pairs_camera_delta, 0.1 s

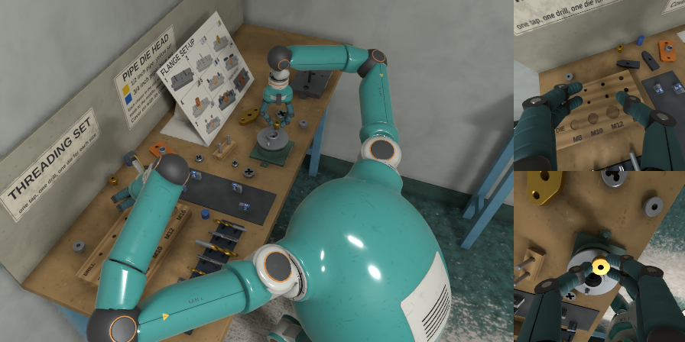R 64 -163 1338, 0 68 74, 100 -3 3, 18, tips 0 -18 145, 12 17 146, -12 18 146. L -302 58 999, -56 24 79, 66 -45 60, 48, tips 0 33 145, 12 -32 146, -12 -32 147. Base. Camera 980, 0 -67 -74

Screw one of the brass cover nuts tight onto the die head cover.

R: position x=+0 y=+0 z=+0 rotation rx=+0.0 ry=+10.8 rz=+12.4 grip=-15 thumb thumb_x=+0 thumb_y=+14 thumb_z=-5 index index_x=+0 index_y=-9 index_z=-3 middle middle_x=+0 middle_y=-12 middle_z=-4 | L: position x=+0 y=+0 z=+0 grip=+1 thumb thumb_x=+0 thumb_y=+0 thumb_z=+0 index index_x=+0 index_y=+0 index_z=+0 middle middle_x=+0 middle_y=+0 middle_z=+0 | base forward=+0 left=+0 turn_left=+0.0
